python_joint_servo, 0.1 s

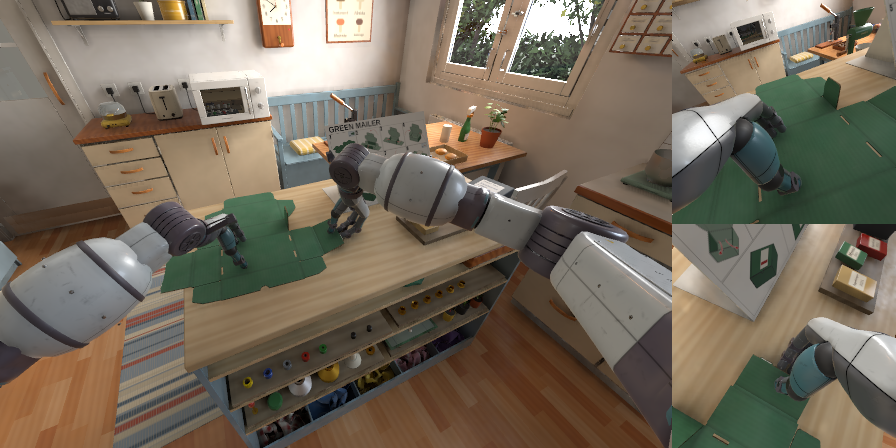R joints 89 44 -65 91 60 -93 131, 816 -241 29, 15 50 -85, 10 -86 -49, 14, tips 22 41 153, 30 75 154, 6 75 154. L joints 82 37 -64 99 40 -62 65, 822 50 25, 5 -32 -95, -100 -2 -5, 83, tips 22 -6 153, 30 -109 155, 6 -110 153. Torso joints 459. Base. Head -19 38. Camera 206 -28 550, 75 -26 -61, -33 -95 0
right.servo_j([1.560, 0.772, -1.142, 1.591, 1.044, -1.618, 2.285])
right.gripper.move(0.014)
right.move_thumb(0.022, 0.041, 0.153)
right.move_index(0.030, 0.075, 0.154)
right.move_middle(0.006, 0.075, 0.154)
left.servo_j([1.430, 0.644, -1.109, 1.724, 0.691, -1.090, 1.141])
left.gripper.move(0.083)
left.move_thumb(0.022, -0.006, 0.153)
left.move_index(0.030, -0.109, 0.155)
left.move_middle(0.006, -0.110, 0.153)
torso.move(0.459)
base.move(0.000, 0.000, 0.000)
head.move(-0.332, 0.661)

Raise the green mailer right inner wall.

right.servo_j([1.564, 0.737, -1.143, 1.589, 1.032, -1.637, 2.312])
right.move_thumb(0.022, 0.040, 0.153)
right.move_middle(0.005, 0.075, 0.154)
left.servo_j([1.414, 0.641, -1.114, 1.718, 0.662, -1.073, 1.154])
left.gripper.move(0.082)
left.move_thumb(0.021, -0.007, 0.153)
left.move_middle(0.006, -0.109, 0.155)
head.move(-0.330, 0.661)
